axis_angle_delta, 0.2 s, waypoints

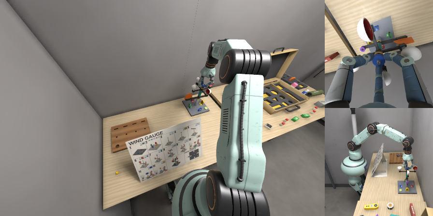R 571 -276 254, 1 -2 -100, 71 70 -1, 26, tips 0 -21 146, 18 10 146, -18 11 146. Base. Camera 43 189 771, 60 -17 -78, -27 -96 0

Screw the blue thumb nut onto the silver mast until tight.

rotation: 0.02 -0.01 -1.00 29.1; gripper: 1.1; thumb: 0.0 1.2 -0.5; index: -1.4 -0.8 -0.7; middle: 1.4 -0.9 -0.7
base: 0.0 0.0 0.0
